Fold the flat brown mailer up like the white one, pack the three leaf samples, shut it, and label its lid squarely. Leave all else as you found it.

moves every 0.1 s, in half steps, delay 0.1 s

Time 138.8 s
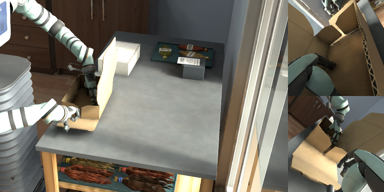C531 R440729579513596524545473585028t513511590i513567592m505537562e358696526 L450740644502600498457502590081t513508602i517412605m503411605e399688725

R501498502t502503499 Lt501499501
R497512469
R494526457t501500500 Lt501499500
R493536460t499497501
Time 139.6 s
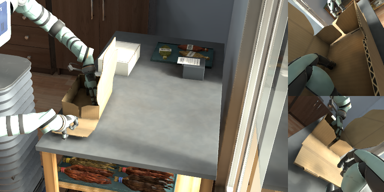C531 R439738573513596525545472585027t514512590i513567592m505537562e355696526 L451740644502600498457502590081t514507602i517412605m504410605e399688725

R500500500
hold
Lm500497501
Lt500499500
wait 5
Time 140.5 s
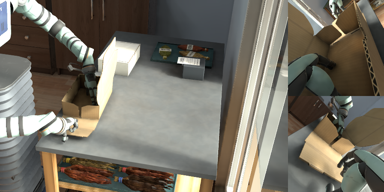C531 R439739573513596524545472585027t514512590i513567592m505537562e354697527 L451740644502600498457502590081t513507602i517412605m503410605e399688725

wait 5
Lm500497502
hold
hold
hold
hold
Lt500499500m501497500
hold
hold
hold
hold
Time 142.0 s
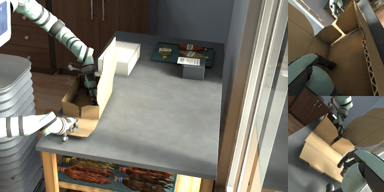C531 R439739573513596524545472585027t514512590i513567592m505537562e354697527 L451740644502600498457503590081t513507602i517412605m504410605e399688725

Lm500498500
hold
Lt499499501
hold
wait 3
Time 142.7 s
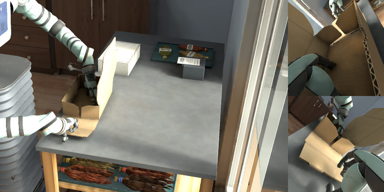C531 R439739572513596524545472585027t514512590i513567592m505537562e354697527 L451740644501600499457502590081t513507603i517412605m503410605e400688725

hold
hold
Lm501497502
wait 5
Lm501497500
hold
hold
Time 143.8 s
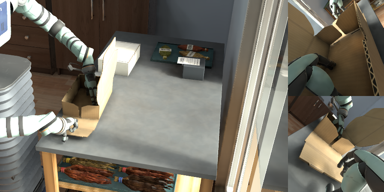C531 R439739573513596524545472585027t514512590i513567592m505537562e354697527 L451740644502600498457502590081t513507603i517412605m503410605e399688725

hold
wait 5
R500506506500502500500
R499512515t500502500i501497500
R502510527500502500500t500508500i501492500e502512521
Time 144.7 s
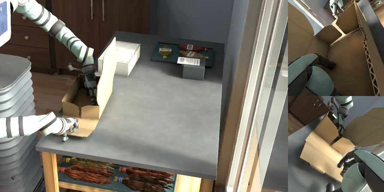C531 R439740574514596524546472584027t514512590i513567592m505537562e354697527 L451740644502600498457502590081t513507603i517412605m503410605e399688725

R505500535t501511500i502488500e506512521
R504478526506496498500t501510500i501489500
R499460515510492494500i500495500
R501456515512496493500t500494500i500500499
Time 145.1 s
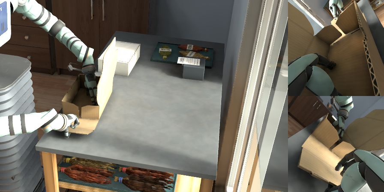C531 R439738579515595527544469584012t514521591i515555592m505537562e355699530 L451740644502600498457502590081t513507603i517412605m503410605e399688725

R502462516511498496500t499495499i500499498m500500499 Lt500499500
R502478510507500497500t500499499i501495497m500500497
Rt500505498i501493497
Rm500500497
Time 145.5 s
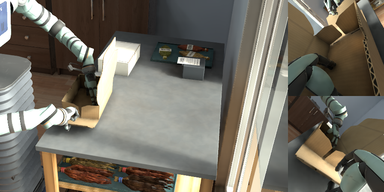C531 R439732582517593533542462583014t513518590i515552590m505537561e355699530 L451740644502600498457502590081t513507603i517412605m504410605e399688725

Rt501506498i501495499m500500497
Rt501506499i501495500
Rm500500497
Rt501507498i501494499
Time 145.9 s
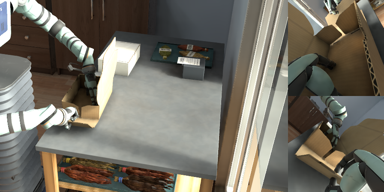C531 R439732582518593534542462582004t514525589i516546588m505537557e354699530 L451740644502600498457502590081t513507603i517412605m504410605e399688725

Rt501507498i501494499m500500498
Rt501507498i501494499m500500498
Rt501507498i500495499m500500498
Rt501508498i500495499m500500498
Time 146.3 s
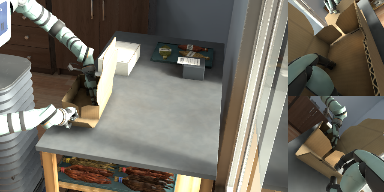C531 R439732582518593534542462582000t515527589i518541588m505537555e354699530 L451740644502600498457502590081t513507603i517412605m504410605e399688725

R501496502498500501500t501509497i500494498m500501498
R502484506494500502500
R504472511490500506500
R506462521486500508500
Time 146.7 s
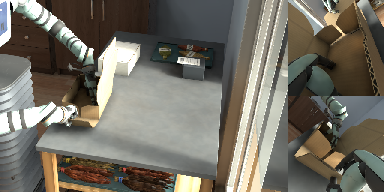C531 R439730583516594531542465584000t514527590i516541590m505538553e355698529 L451740644502600498457502590081t513506603i517412605m504410605e399688725

R508454531484500508500
R511446545482500509500
R514442559483500511500t502510495e569476512
R515450573483500511500e575480529
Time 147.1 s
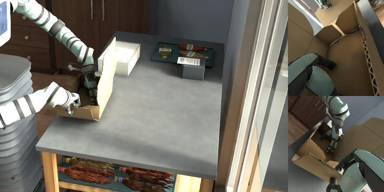C531 R441720590511598518544479587000t514526591i517539589m506539552e364693527 L451740644502600499457502590081t513506603i517412605m503410605e399688725

R519464583485500510500
R519480583488500509500
R517494577491500505500t502508496i501498498 Lm501498501
R515506563495500504500t500503499i500499500m500500501
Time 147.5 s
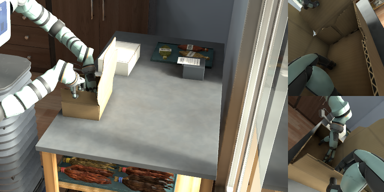C531 R444713607505600507545492589000t513526591i517538589m506539552e380689534 L451740644502600499457502590081t513506603i517412605m503410605e400688725

R512512547497500503500t501501499i500502501
R506504521503502501500t501501498i499503502 Lm502501501
R500486494508502499500t502501497i499503501m500499500 Lm502503501
R496456472517500494500t502501497i499503501e476504471 Lm502505502
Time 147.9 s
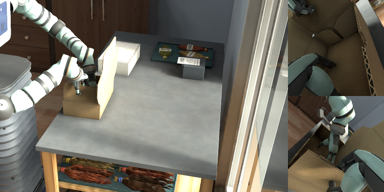C531 R445713612503600504545495589006t512521593i517539589m506541554e386688540 L451740644501600499457501590081t512507603i517412605m503405604e400688725

R489434455524500491500t502498497i499509501m500498501 Lt501499500m501506502
R481444432525498488500t501492498i498517501m500499502 Lm501508502
R474464416527496487500t500485500i498517501m500498504 Lm501509502
R471480408528494489500t499490500i498516501m500499504e415512447 Lm501510502
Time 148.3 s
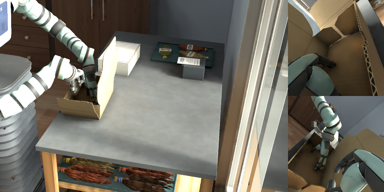C531 R443702601511597521543477587015t514518590i515551590m506539555e378688531 L451740644501600499457501590081t513507602i517412605m504405604e400688725

R473490407528494489500t499497500m500499504e413514458 Lm501511502
R475502407527494487500t500503500m500499504e418514469 Lm501512503
R477516406527492487500t501505500e425514482
R480524407528490489500m500499502e437512492 Li501498499m500511503
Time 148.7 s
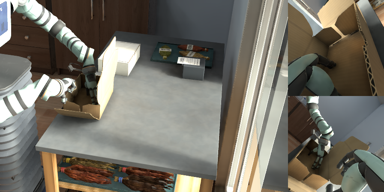C531 R437701582518589541536455582025t513512591i514563591m506537560e360691521 L451740644501600499457501590081t513508602i517412605m504407604e400688725

R482526413526492490500t500502500e454510498 Li500499500m500512503
R490516446517496494500
R497506482
Rm500500501 Lt502498500m500512502
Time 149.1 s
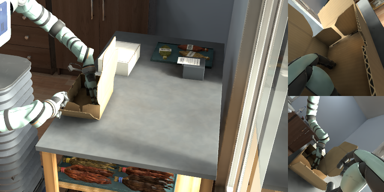C531 R434704568522581555529441575022t514515591i514563591m506537562e349693520 L451740644502600499458502590081t512508602i518411604m504409605e400688725

R500498500500500500500 Lt502498500
R500498500
Lm500513503
hold
hold
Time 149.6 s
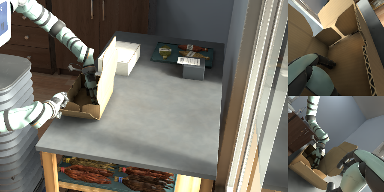C531 R434705567522581555529441575022t513515591i514563591m506537563e349693520 L451740644502600498458502591081t513508602i518411604m504409605e400688725

R499498503 Lm500513503
hold
Lt502499500
Lm500514502
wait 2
R499498503 Lm500514503
Lt502498501
Lm500514503
R501498502i500500501
Rt501498505i500505507m499500507 Lm500515502
Rt502489512i501514513m498508525
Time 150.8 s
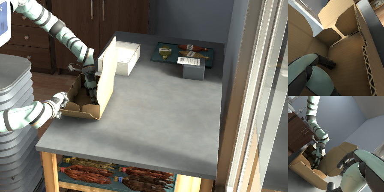C531 R434705568522581555529441575022t513515591i514564592m506537563e349693520 L451740643502600498458503591081t513508602i518411604m503410605e400688725

Rt501480513i502522512m498531539
Rt500478508i503517506m498550534
Rt499484502i504508501m500540520
Rt498492499i503504499m501525504
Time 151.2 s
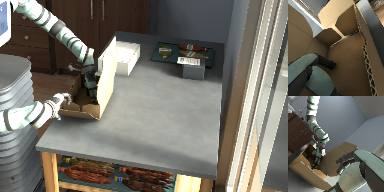C531 R434705568522581555529441575071t514494604i516586605m503571604e349693520 L451740643502600498458502591081t513508602i518411604m503410605e400688725

Rm500512500
Rm500507499
Lt502499500m500515502
hold
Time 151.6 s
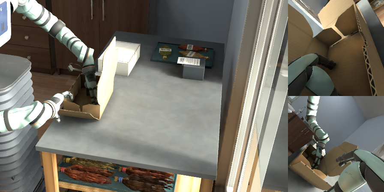C531 R434705568522581555529441575081t513490603i518589604m503589605e349693520 L451740643502600498458502591081t513508602i518411604m503410605e400688725

Lm500516502
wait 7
Lt503498500
hold
hold
Lm501516502
hold
Lt501499500
hold
hold
hold
hold
hold
hold
Lt500499501
Lm500517502
hold
hold
Lm500516502
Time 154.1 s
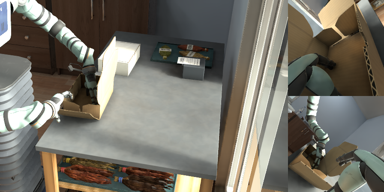C531 R434705568522581555529441575081t513490603i518589604m503589605e349693520 L451740643502600498458502591081t514507603i518411604m503410605e400688725

hold
Lt500499500
hold
hold
hold
hold
hold
hold
Lt499499500
Lm501516502
hold
hold
hold
L497516508
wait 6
R503532497504498499500
R508566493509498496500
R509576496511500496500 Lt498498500
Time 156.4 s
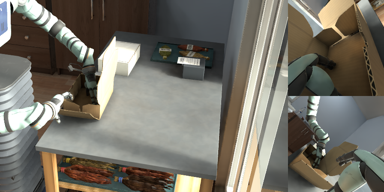C531 R434708567522580556528440575081t513490603i518589604m503589605e349694522 L451740643502600498457503590081t514508602i518411604m503410605e400688725

R509574501507500497500
R508572514
R508562527496500501500
R507530536500500500500
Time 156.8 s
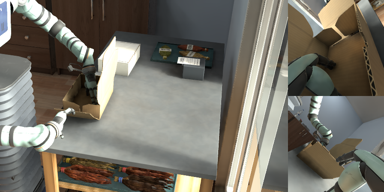C531 R436725567523575561526434571081t513490603i518589604m503589605e351699530 L451740643502600498457503590081t514507602i518411604m503410605e400688725

R507498540506500498500
R507474540507500497500
R506460543507500497500
R505458547509500496500
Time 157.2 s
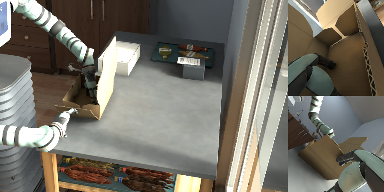C531 R438727575524573564526432569081t513490603i518589604m504589605e353702534 L451740643502600498457503590081t514507602i518411604m503410605e400688725

R507466553513500495500
R510476560513500495500
R510484567513500495500
R511492569515500494500
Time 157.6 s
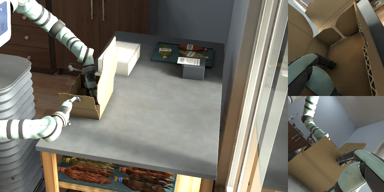C531 R440720587526567570523426563081t513490603i518589604m504589605e354704540 L451740643502600498457503590081t514507602i518411604m503410605e400688725

R510500567515500494500
R509506563513500495500
R507508557507500497500t500502501i500497501m500497500
R508506550493500503500t500504501i500495501m500495500e511500513
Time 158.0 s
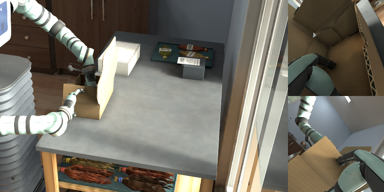C531 R442719601528558577520418554081t513490603i518590604m503589605e356707550 L451740643502600498457503590081t514507602i518411604m503410605e400688725

R508504544478500509500t500504501m500495500 Lt498499500
R507506534468500512500t500505501i500494500m500495500
R505508524464500512500i500494500m500495500
R505510518464500512500t500503500i500495500m500495500 Lt497498500m501516503
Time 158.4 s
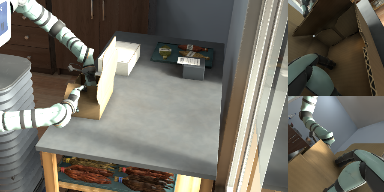C531 R444721610525569568524427564078t513493604i518584605m503584605e359706550 L451740643502600498457503590081t514507602i518411604m503410605e400688725

R505510513466500513500t500503500i500494500m500494500
R504512509466500513500i500494500m500494500
R504514509464500514500i500493500m500494500
R502514506466500511500t500501499i500493500m500494500
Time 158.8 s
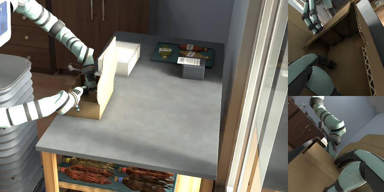C531 R444724613518586548530449581068t513498605i518578605m504579605e365702546 L451740643502600498457503590081t513507602i518411604m504410605e399688725

R501516504468500510500t500503499i500499500m500500501 Lm501517502
R501516502472500511500t500504500
R501514502474500510500t500505500
R500514500479500508500t500506500m500501500 Lm500517502
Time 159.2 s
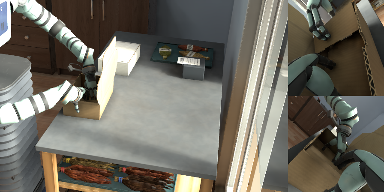C531 R444728613510596526533472590062t513501604i518575605m504577605e372699544 L451740643502600498457503590081t513507602i518411604m504410605e399688725

R499512498485500506500
R499510498489500504500t500505500
R497512499489500504500t500505500
R498510501491500504500t500505500 Lt498499500
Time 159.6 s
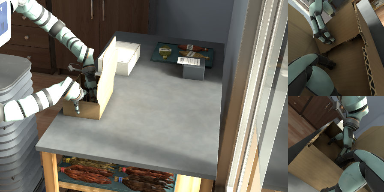C531 R444731612505599514534485593058t513506604i518576605m504579605e376697544 L451740643502600498457503590081t513507602i518411604m503410605e399688725

R500508500491500504500t500504500 Lm501517501
R499508498493500503500t500504500
R497508499494500502500t500504500
R497506499496500501500
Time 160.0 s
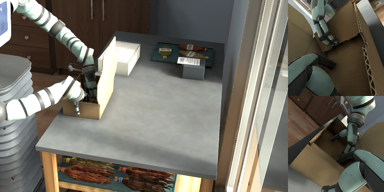C531 R444734611503600508535492593053t513511604i518576605m504579605e377696544 L451740643502600498457503590081t513507602i518411604m503410605e400688725

R499506498496500501500t500503500
R499504496t500503500
R497502499498500501500
R497500499t500503500
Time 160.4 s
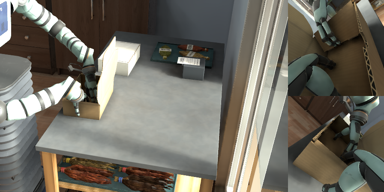C531 R444735611502600505535494594050t513515605i518576605m504579605e378696544 L451740643502600498457502590081t513507602i518411604m504410605e400688725

R497500497 Lt499499500m500517502
R499500496t499502500
R499498496t499502500m500499500
R499498496t500502500m500499500
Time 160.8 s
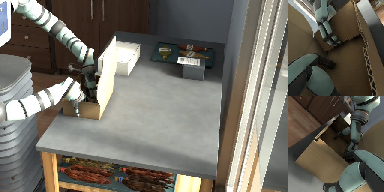C531 R443735610502600505535494594048t513517605i518576605m503579605e377696544 L451740643502600498457503590081t513507602i518411604m503410605e400688725

R499498496t500503500m500499500 Lm501517503
Rm500499500
R497498499t500502500m500499500
Rt500502500m500499500
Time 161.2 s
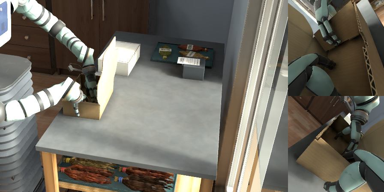C531 R443735609502600505535495594046t513520605i518577605m503580605e377696543 L451740643502600498457503590081t513507602i518411604m504410605e399688725

Rt500502500m500499500
Rt500502500m500499500
Rt500502500m500499500
Rt500502500m500499500 Lm500518502
Rt500502500
Rt500502500
Rt500502500m500499500
hold
